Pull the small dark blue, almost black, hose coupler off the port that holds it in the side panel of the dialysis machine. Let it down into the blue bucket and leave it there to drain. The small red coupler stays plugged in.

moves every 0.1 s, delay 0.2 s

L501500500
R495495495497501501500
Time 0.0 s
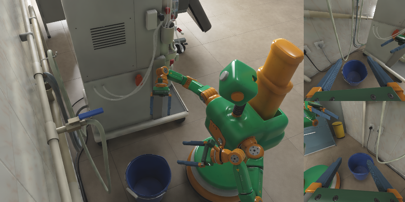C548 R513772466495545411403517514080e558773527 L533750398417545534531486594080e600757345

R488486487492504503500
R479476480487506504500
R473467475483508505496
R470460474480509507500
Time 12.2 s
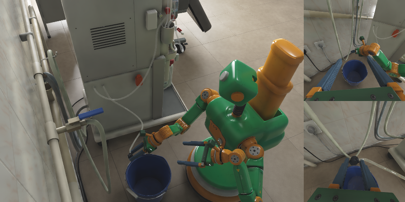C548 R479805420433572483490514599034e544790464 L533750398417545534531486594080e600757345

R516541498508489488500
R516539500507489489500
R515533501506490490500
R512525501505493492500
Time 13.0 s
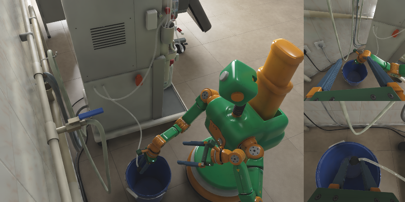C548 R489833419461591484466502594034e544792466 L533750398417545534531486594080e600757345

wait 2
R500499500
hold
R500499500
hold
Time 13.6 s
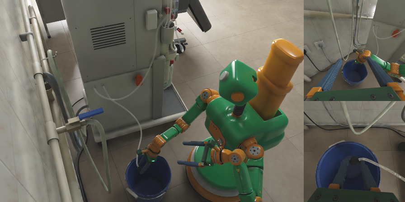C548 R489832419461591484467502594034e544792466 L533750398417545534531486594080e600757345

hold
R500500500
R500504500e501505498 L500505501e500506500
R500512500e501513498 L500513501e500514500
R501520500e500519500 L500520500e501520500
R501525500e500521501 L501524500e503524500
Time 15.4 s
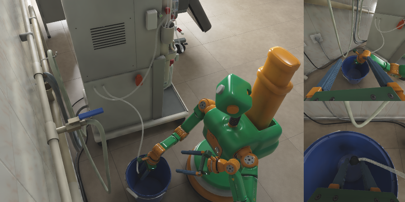C548 R489852419461591484466502594034e544811466 L533769398417545534531486594080e599776345

R500512500
R501522500
R501531500
R501537499
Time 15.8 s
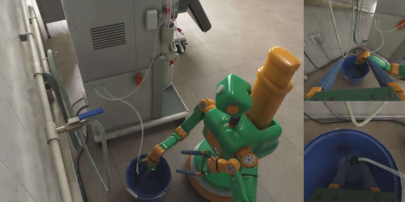C548 R489857419461591484467502594034e545812466 L533769398417545534531486594080e599776345

R502539499
R502539499
R501538499
R501534499
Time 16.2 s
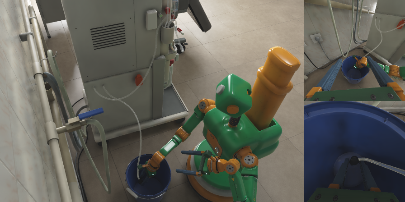C548 R490876418461591484467502594034e547813465 L533769398417545534531486594080e599776345

R502527499
R501517499
R501507500
hold
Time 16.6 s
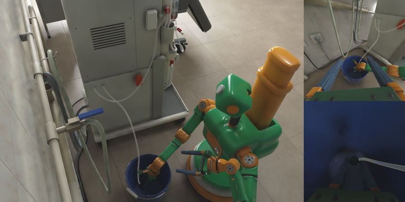C548 R490886418460590484467502594034e546810460 L533769398417545534531486594080e599776345

R500500500
R500500500500500499500
hold
hold
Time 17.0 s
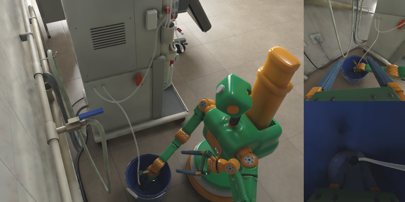C548 R490886418461591484467502594034e546809460 L533769398417545534531486594080e599776345

R500499500499500500520
hold
hold
hold
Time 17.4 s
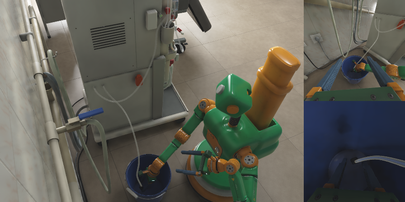C548 R490886418461591484467503594054e546810460 L533769398417545534531486594080e599776345

R500497501
R500490501
R500480501
R500469500
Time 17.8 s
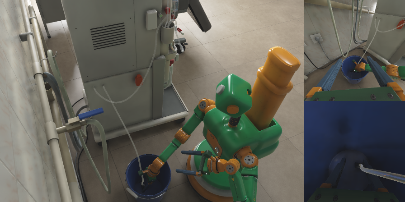C548 R490884418461591484467503594054e546811461 L533769398417545534531486594080e599776345

R501460500e503506508
R501452501
R501448501
R501448500
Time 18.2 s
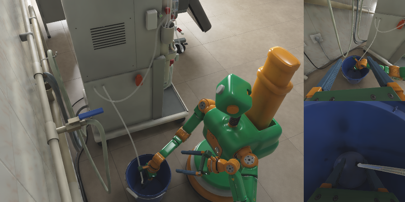C548 R490868418461591483466503594054e547813466 L533769398417545534531486594080e599776345

R502447499
R503447499
R504448499e489486488
R505451498e490485485
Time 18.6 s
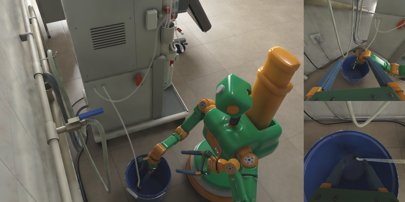C548 R491845418461591483466503594054e543810465 L533769398417545534531486594080e599776345

R506457498
R505467499
R503479499
R502490499
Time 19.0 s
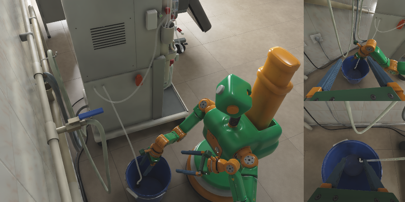C548 R493825417461591484466503594054e539804460 L533769398417545534531486594080e599776345

R501497500
hold
hold
hold
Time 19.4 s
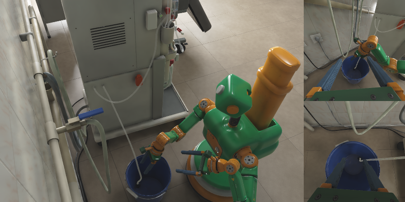C548 R494824417461591484467502594054e538802459 L533769398417545534531486594080e599776345

hold
hold
hold
hold
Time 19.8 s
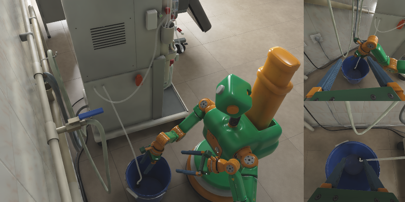C548 R494824417461591484467502594054e538802459 L533769398417545534531486594080e599776345

hold
hold
hold
hold
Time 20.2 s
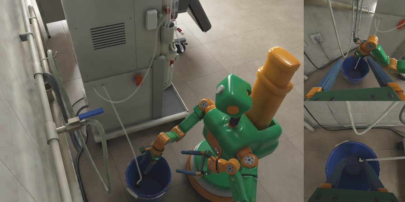C548 R494824417461591484467502594054e538802459 L533769398417545534531486594080e599776345

done
